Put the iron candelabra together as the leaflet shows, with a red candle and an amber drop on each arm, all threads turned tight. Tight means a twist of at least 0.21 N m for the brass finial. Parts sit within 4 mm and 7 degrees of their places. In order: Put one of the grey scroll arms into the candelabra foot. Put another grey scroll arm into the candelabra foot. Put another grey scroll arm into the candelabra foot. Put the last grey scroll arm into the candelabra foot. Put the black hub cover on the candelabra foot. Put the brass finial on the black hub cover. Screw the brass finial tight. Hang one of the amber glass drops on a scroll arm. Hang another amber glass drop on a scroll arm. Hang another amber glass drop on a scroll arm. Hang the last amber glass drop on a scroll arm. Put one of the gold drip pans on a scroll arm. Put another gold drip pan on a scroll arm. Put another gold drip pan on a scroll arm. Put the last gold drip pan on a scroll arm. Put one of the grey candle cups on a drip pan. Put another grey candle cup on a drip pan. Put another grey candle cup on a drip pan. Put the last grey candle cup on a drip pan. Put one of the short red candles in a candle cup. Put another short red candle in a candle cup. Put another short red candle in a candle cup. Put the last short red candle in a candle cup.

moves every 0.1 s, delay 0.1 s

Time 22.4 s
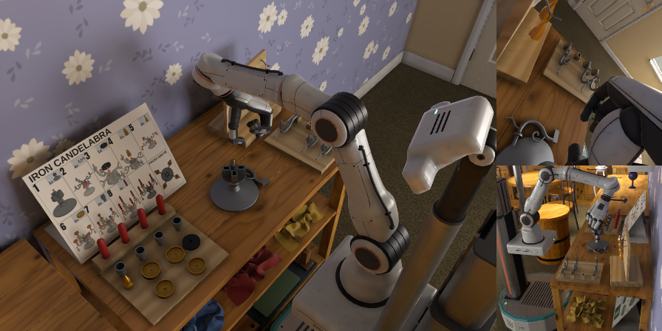C547 R506751509507594466581514557027t523533655i523601656m509562606r486557594l470555584e554669440

R503543503
R503541502
R501539500
R500536498
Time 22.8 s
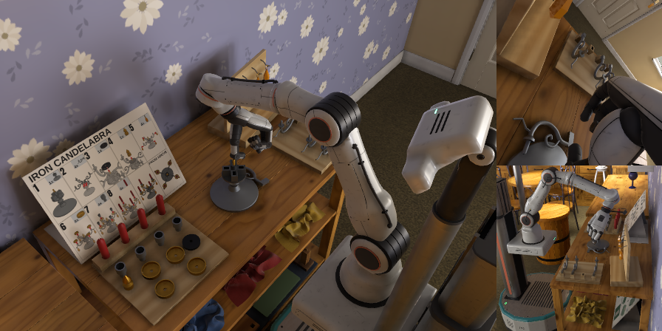C547 R507769510508593465581514557027t523533655i523601656m509562606r486557594l470555584e551672443

R498531495
R497525494
R498520495
R500514498
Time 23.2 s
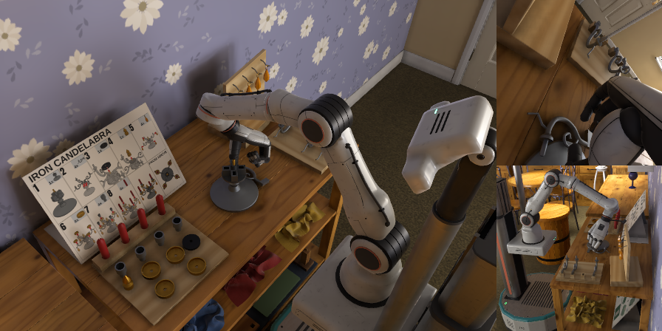C547 R506785509508593465581514557027t523533655i523601656m509562606r486557594l470555584e547675446

R501508499
hold
hold
hold
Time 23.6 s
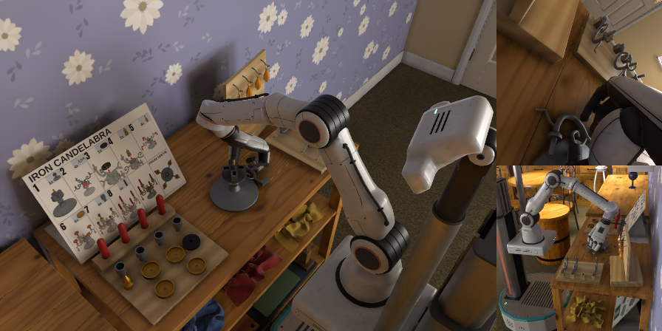C547 R506790508507594466581514557027t523533655i523601656m509562606r486557594l470555584e546676446

R501500500
R501501500t500499500
R501502499
R501499499
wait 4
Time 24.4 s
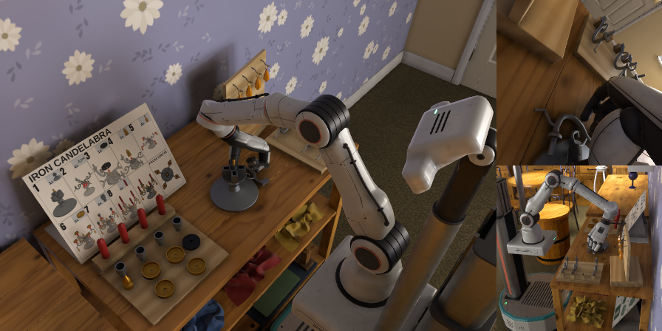C547 R506790508507594466581514557028t523532655i523601656m509562606r486557594l470555584e546676446

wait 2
R502500500499501501500
R503501501499501502500
R503501501
R502501500t500501500
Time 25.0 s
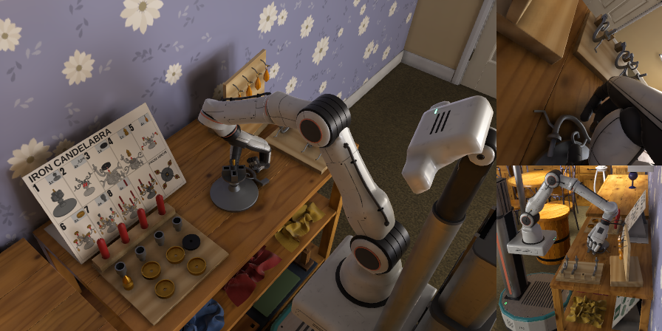C547 R506791508505593465581516556028t523532655i523601656m509562606r486557594l470555584e547675447

R500502500500500500500
R501499500
hold
R501499499
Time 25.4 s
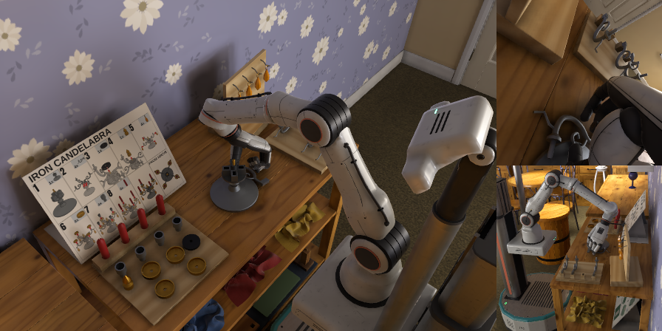C547 R506791508505593465581517556027t523533654i523601656m509562606r486557594l470555584e547675447

hold
hold
Rt500499500
hold
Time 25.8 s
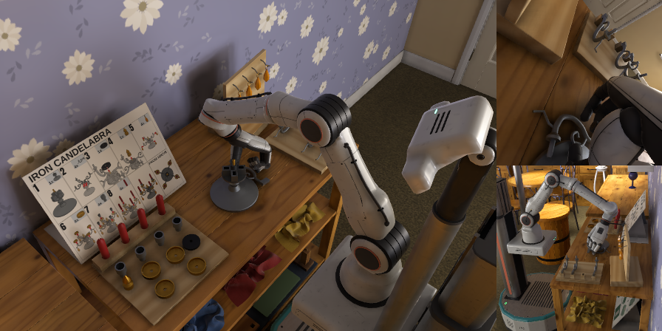C547 R507791508505593465581517556027t523533655i523601656m509562606r486557594l470555584e547675447

hold
hold
hold
hold
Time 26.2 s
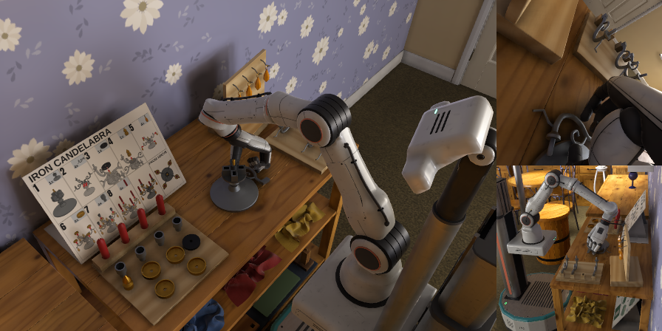C547 R507791508505593465581517556027t523532654i523601656m509562606r486557594l470555584e547675447

hold
hold
hold
hold
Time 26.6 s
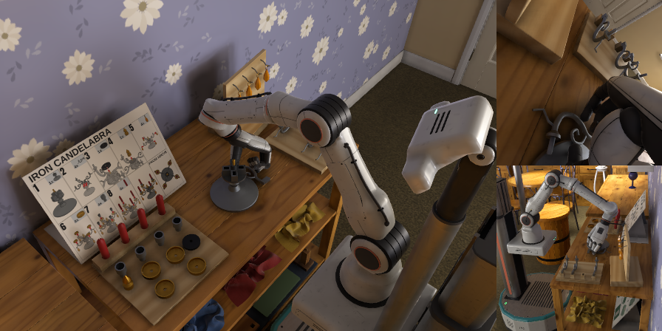C547 R507791508505593465581517556027t523532654i523601656m509562606r486557594l470555584e547675447

hold
hold
hold
hold
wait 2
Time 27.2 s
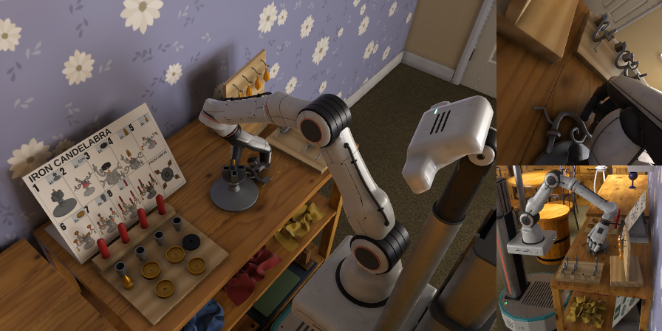C547 R507791508505593465581517556028t523532654i523601656m509562606r486557594l470555584e547675447

hold
R502500502501499499500
R503500503502499497500
R503500504502499497500
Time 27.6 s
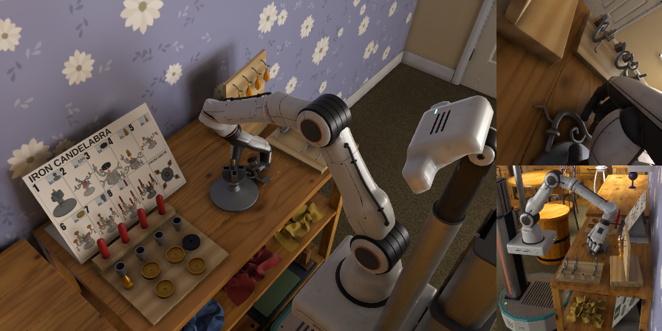C547 R507791509506594465581516557028t523532654i523601656m509562606r486557594l470555584e547675447

R503500503502499497500
R504500503502499497500
R504500503502499498500
R505501503502499498500
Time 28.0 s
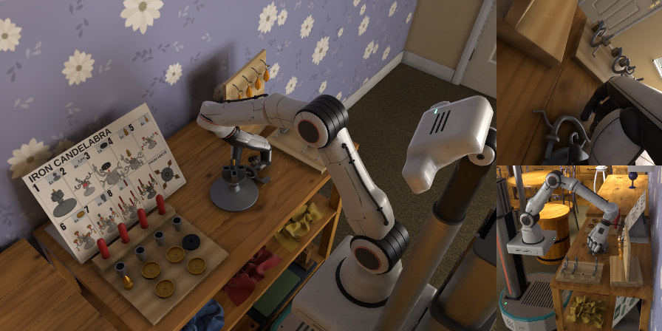C547 R508791510511594468581511558028t523532654i523601656m509562606r486557594l470555584e546676447

R506501503502499498500t501501500
R505500503
R506500503501500499500
R506500503t501502500
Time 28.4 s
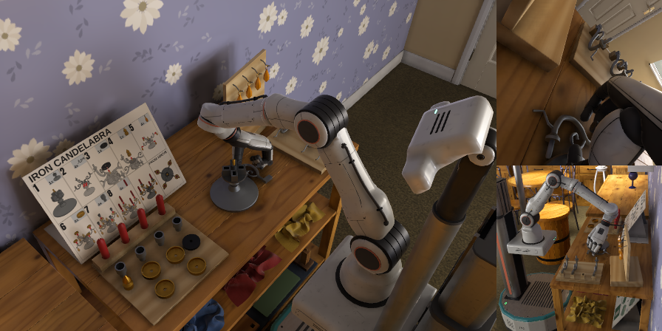C547 R510791512514595470580507559028t523531654i523601656m509562606r486557594l470555584e546676447

R505500502t500502500
hold
hold
hold
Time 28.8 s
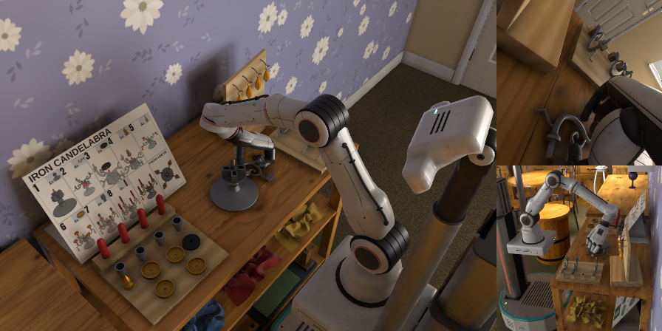C547 R512792513514595471580506559027t524533655i523601656m509562606r486557594l470555584e546676447

R500499500
R499499499
R499500499
R499500499t500499500
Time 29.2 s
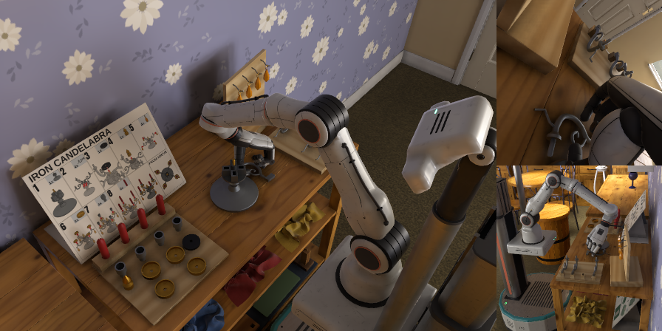C547 R511792513514595471580506559026t523533655i523601656m509562606r486557594l470555584e546676447

R500501500
hold
R501501499
R500499499
hold
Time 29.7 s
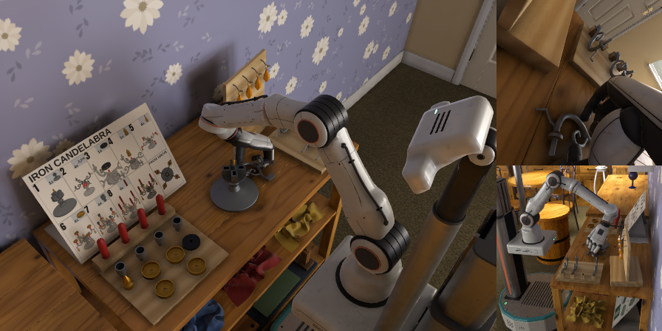C547 R511792513514595471580506559027t523532655i523600656m509562606r486557594l470555584e545677448

hold
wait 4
Rt500505500i500497500
Rt501507500i501495500
Ri501495500
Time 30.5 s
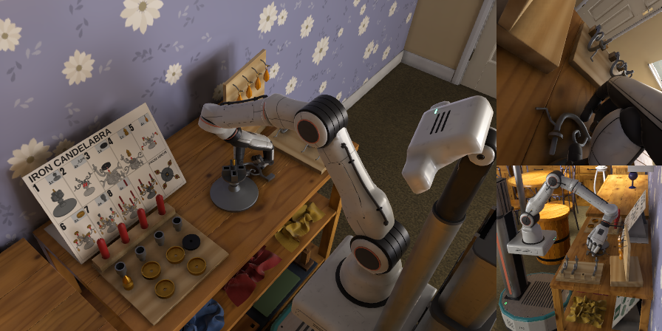C547 R511792513514595471580506559024t524535655i524599656m509562606r486557594l470555584e545677448

R501499500t500499500i500499500
Rt500502499i500496499m500500498r500501498l500500499
Rm500500496r500501497l500501497
Rt500504499m500500496r500500496
Rt500504499m500500496r500501496l501501497
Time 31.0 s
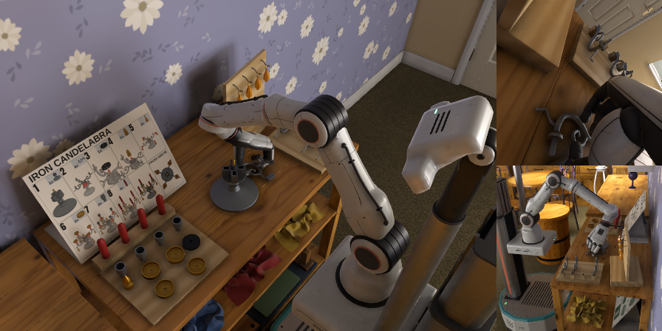C547 R511792513514595471580506559021t524536654i524597656m509562603r486557592l470556583e546677448

Ri500496499m500500497
Rl500500498
Rm500500499r499500499
hold
hold
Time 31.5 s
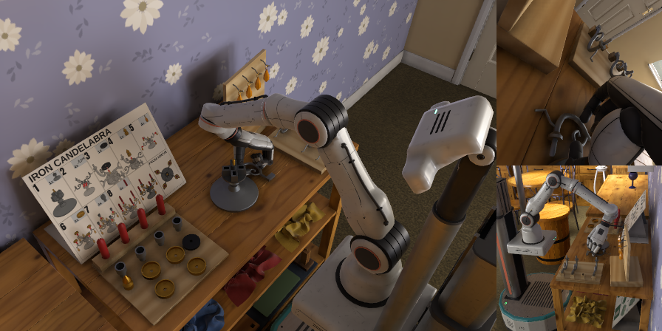C547 R511792513514595471580506559021t523537654i524596657m509562599r486558588l470557579e546677448

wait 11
R501497499
R501493499
R501490500
R500488500t501505499i501495498m500500498r500501498l501500499
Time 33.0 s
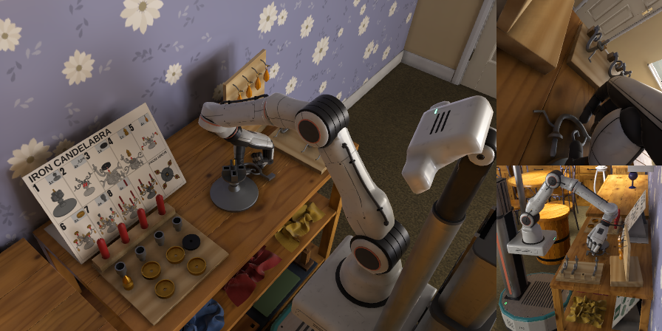C547 R511791513514595471580506559020t524537654i524596657m509562599r486558588l469557579e546676447

R500483500t501506499m500500497l501501498
R501479500t501505499i501496499m500501497r500501497
R501480500t500497501i500502502m500500502r500500501l501500501
R501489500t500500501i500498502m500500510r500498508l500498507
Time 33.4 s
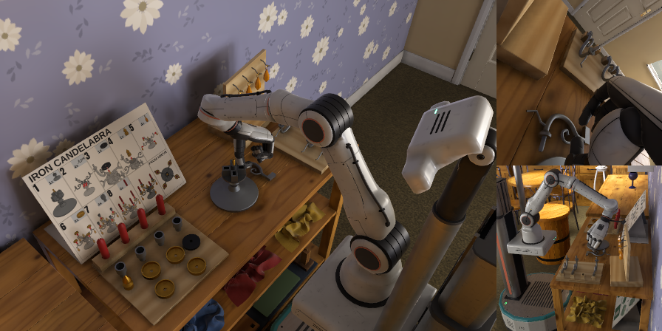C547 R511783513514595471580506559011t525544653i525590655m509562596r486559585l470558577e548674445

Rt500502501i500497501
R501500499t500505500i500495500
Rt500505500i500495500m500500501
Ri501495500
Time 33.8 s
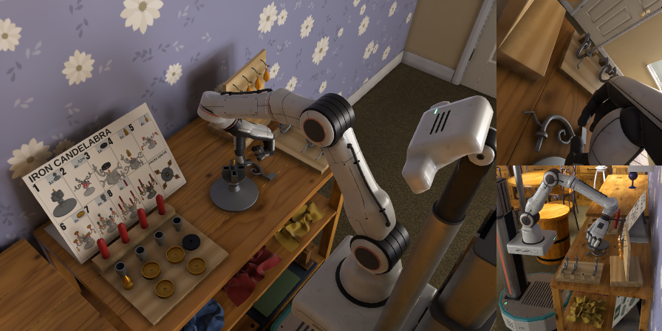C547 R511781513514595471580506559009t525545654i525588656m509562605r486557593l469555584e548674445

R501500500i501495500
Rt500502500i501495500
Rt500503500i500495500
Rt500504500i500495500
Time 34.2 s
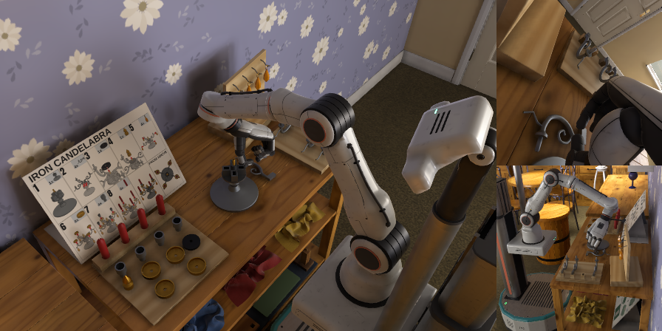C547 R511781513514595471580506559001t525549654i526581657m509562605r486557593l469556584e548674445

Rt500504500i500495500
Rt500504500i501495500
R500497500t500498500i499506499
R501488500t499491500i498513499
